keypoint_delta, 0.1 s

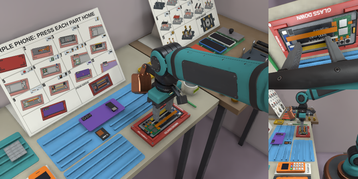R 98 676 617, 0 100 0, -73 0 -68, 52. Camera 702, 0 68 73, 100 0 0

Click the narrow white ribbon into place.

R501505500
